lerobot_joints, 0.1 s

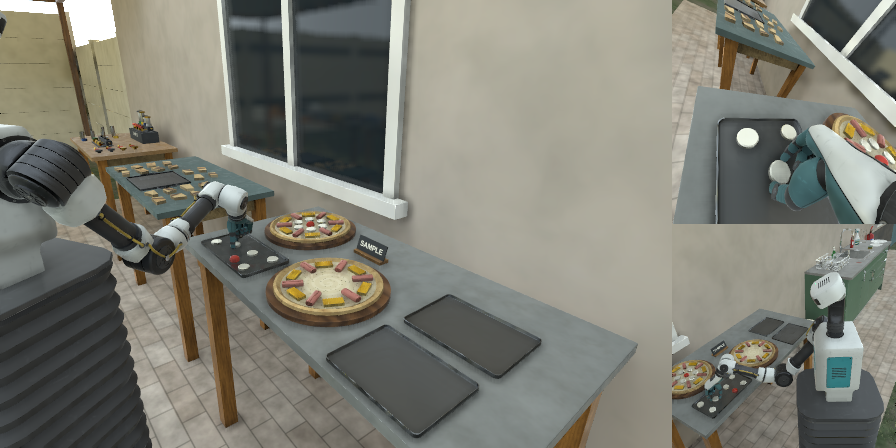R joints 35 -6 76 13 -77 -16, 610 -121 19, -5 12 -99, 93 36 0, 18, tips 15 24 125, 15 70 125, 7 43 72, -10 40 65, -21 39 58. Torso joints 396. Base. Camera -453 -925 585, 87 35 -36, 37 -93 0
{"j1.pos": 34.9, "j2.pos": -6.0, "j3.pos": 76.1, "j4.pos": 12.8, "j5.pos": -77.0, "j6.pos": -16.0, "grip.pos": 19, "thumb_x.pos": 15.0, "thumb_y.pos": 23.6, "thumb_z.pos": 124.7, "index_x.pos": 15.1, "index_y.pos": 70.3, "index_z.pos": 125.3, "middle_x.pos": 6.5, "middle_y.pos": 43.4, "middle_z.pos": 72.2, "ring_x.pos": -10.0, "ring_y.pos": 40.1, "ring_z.pos": 64.5, "little_x.pos": -21.3, "little_y.pos": 39.2, "little_z.pos": 58.1, "t1.pos": 395.7, "forward.pos": 0.0, "left.pos": 0.0, "turn_left.pos": 0.0}

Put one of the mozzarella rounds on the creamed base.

{"j1.pos": 35.7, "j2.pos": -5.7, "j3.pos": 79.0, "j4.pos": 13.3, "j5.pos": -80.7, "j6.pos": -15.6, "grip.pos": 3, "thumb_x.pos": 15.1, "thumb_y.pos": 29.2, "thumb_z.pos": 123.7, "index_x.pos": 15.3, "index_y.pos": 66.1, "index_z.pos": 124.7, "middle_x.pos": 6.5, "middle_y.pos": 43.4, "middle_z.pos": 69.2, "ring_x.pos": -10.0, "ring_y.pos": 40.1, "ring_z.pos": 61.5, "little_x.pos": -21.1, "little_y.pos": 39.1, "little_z.pos": 56.1, "t1.pos": 395.7, "forward.pos": 0.0, "left.pos": 0.0, "turn_left.pos": 0.0}
